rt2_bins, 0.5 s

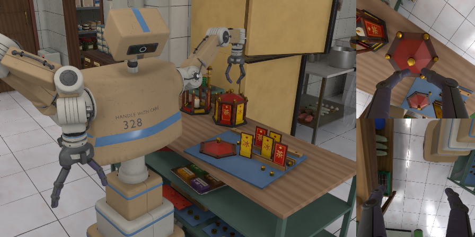R 290 -372 243, 0 0 -100, 0 100 0, 126, tips 0 -74 146, 0 74 147. L -108 780 244, 0 0 -100, 88 48 0, 22, tips 0 19 146, 0 -19 147. Base. Camera 1052 -728 790, -67 63 -38, 68 73 1

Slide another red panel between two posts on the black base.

0 126 128 129 128 127 128 0 128 128 128 128 128 128 126 128 128 128 128 128 212 128 128 128 128 128 128 136 127 128
